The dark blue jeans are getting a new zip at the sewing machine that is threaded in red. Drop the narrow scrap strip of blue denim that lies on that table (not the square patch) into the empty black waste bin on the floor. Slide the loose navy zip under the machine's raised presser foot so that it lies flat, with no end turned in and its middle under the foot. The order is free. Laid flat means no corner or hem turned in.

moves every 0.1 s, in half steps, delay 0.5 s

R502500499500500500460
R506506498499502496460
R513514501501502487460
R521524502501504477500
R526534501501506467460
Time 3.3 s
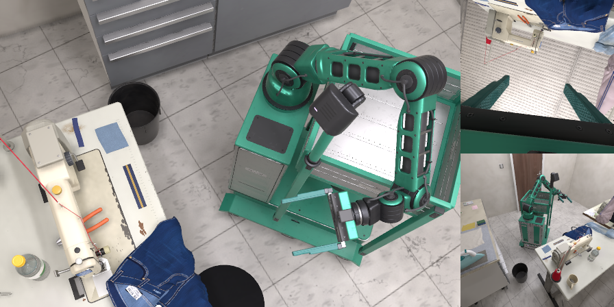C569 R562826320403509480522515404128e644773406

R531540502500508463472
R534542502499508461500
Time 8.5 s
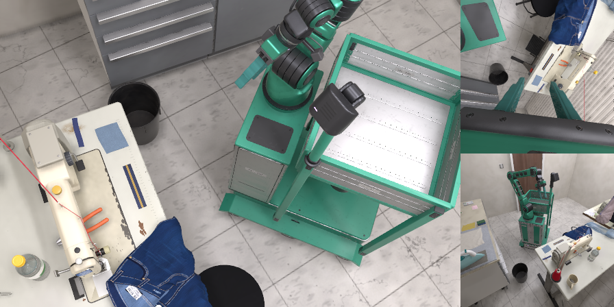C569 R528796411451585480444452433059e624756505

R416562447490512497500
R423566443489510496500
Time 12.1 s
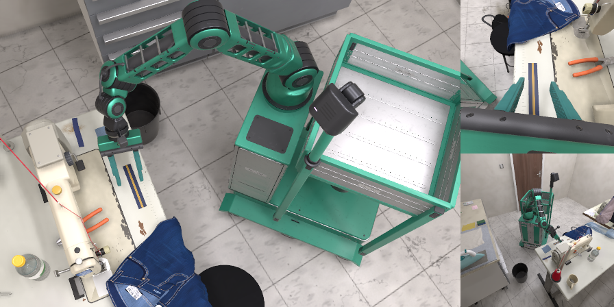C569 R448891367516582445404500473059e507768435

R511520484498496501500
R506518491498498501500
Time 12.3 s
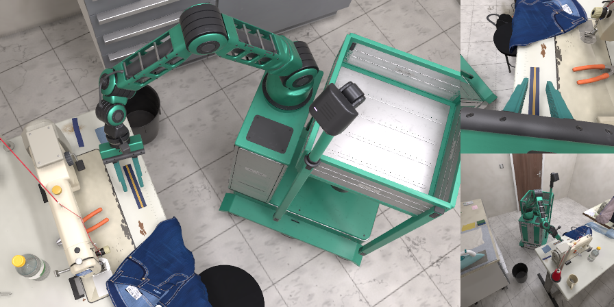C569 R451894362519582446406501467041e506770433

R504518495
R503510498
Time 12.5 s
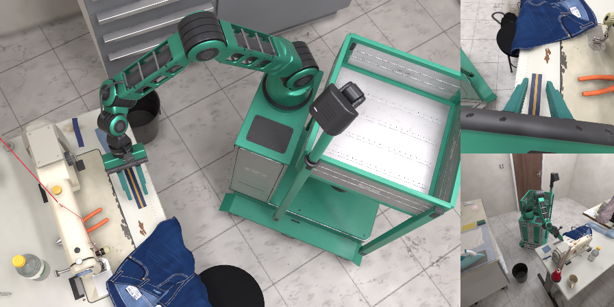C569 R454897358522582447408500462041e505772429

hold
hold
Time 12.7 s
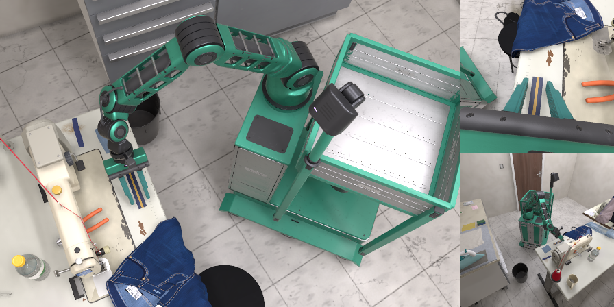C569 R455900355523582448409500459041e504774427

R503500498
R503498498500500500481
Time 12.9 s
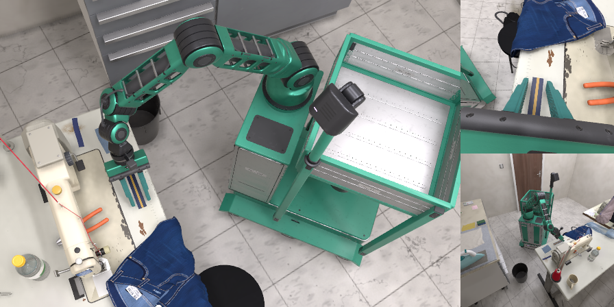C569 R456902355524582448409500459041e503775426

hold
hold
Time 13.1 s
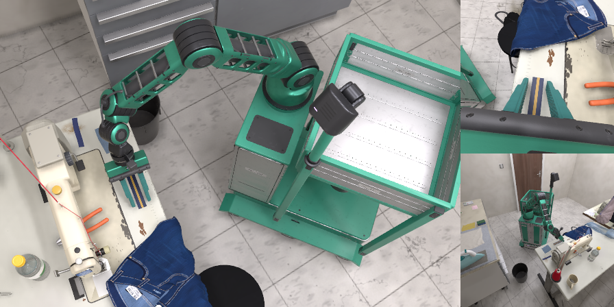C569 R456903355524582447409500459042e502776426

hold
hold
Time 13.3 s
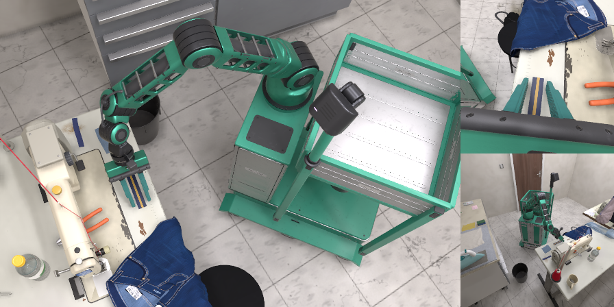C569 R456903355524582447409500459041e502776426

hold
hold
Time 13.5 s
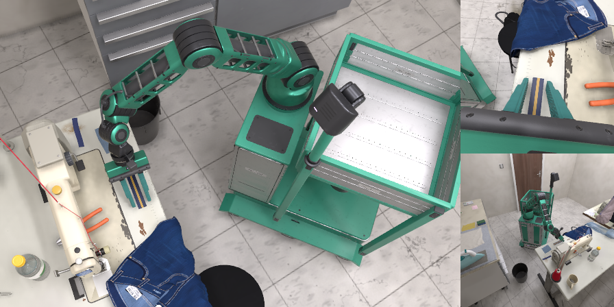C569 R456903354524582447409500459041e502776426

R503490498
R504484495
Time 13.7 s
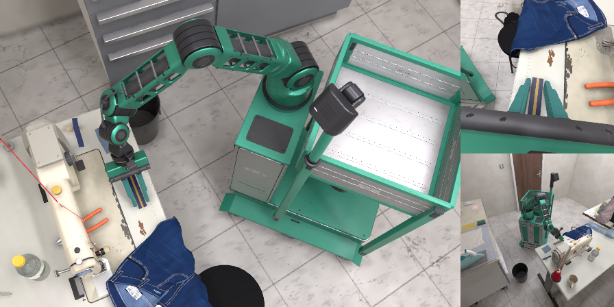C569 R456903354524582447409500459023e502776426

R504482492
R505486494
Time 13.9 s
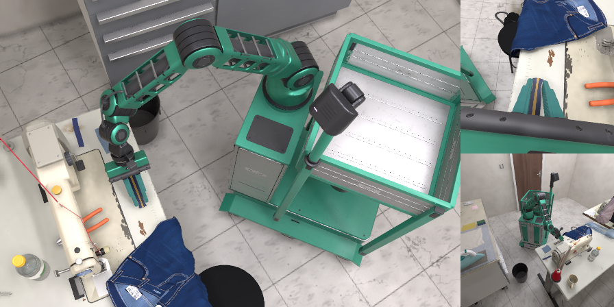C569 R456903354524582447409500459023e502776426

R505490496
hold
